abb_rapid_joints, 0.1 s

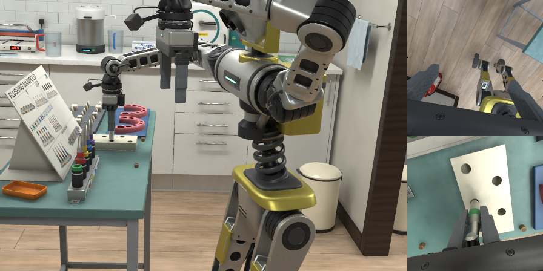R joints 67 90 -77 99 -92 80 24, 353 -494 83, 0 0 -100, -26 -97 0, 17. L joints -13 130 43 106 135 -99 40, 338 272 389, 0 0 -100, 0 -100 0, 110. Torso joints 473. Base. Camera 595 1270 626, -30 -91 -30, -95 30 5
T_ROB_R: MoveAbsJ [66.7,90.1,-77.2,99.4,-91.9,79.5,24.5], vmax, fine, tool0;
T_ROB_R: g_MoveTo 17.4;
T_ROB_L: MoveAbsJ [-13.5,130.0,43.0,105.8,134.6,-98.9,39.7], vmax, fine, tool0;
T_ROB_L: g_MoveTo 110.0;
Set_torso [473.2];
Set_base [0.0,0.0,0.0];

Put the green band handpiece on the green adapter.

T_ROB_R: MoveAbsJ [67.0,90.0,-76.8,99.4,-91.7,80.3,24.4], vmax, fine, tool0;
T_ROB_R: g_MoveTo 0.4;
